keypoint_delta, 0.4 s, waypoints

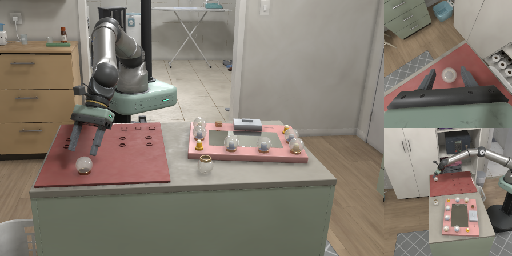R -295 480 1081, -22 82 -53, -92 0 38, 62. Base. Camera 563, 1 35 94, 100 -3 0

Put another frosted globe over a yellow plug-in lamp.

R500550501 B500500500
